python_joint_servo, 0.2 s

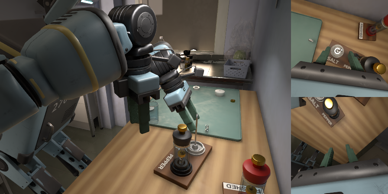R joints 136 51 -82 107 -74 106 -162, 472 -254 1040, 0 0 -100, 65 -76 0, 39. L joints 117 2 -79 81 -123 88 67, 598 -76 945, 49 -9 -87, -17 -99 0, 58. Torso joints 357. Base. Camera 579 -619 1272, -22 89 -41, 98 21 -5
right.servo_j([2.375, 0.883, -1.427, 1.866, -1.296, 1.854, -2.821])
right.gripper.move(0.039)
left.servo_j([2.050, 0.033, -1.386, 1.417, -2.140, 1.540, 1.166])
left.gripper.move(0.058)
torso.move(0.357)
base.move(0.000, 0.000, 0.000)

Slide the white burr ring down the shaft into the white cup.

left.servo_j([2.063, 0.034, -1.375, 1.425, -2.128, 1.555, 1.166])
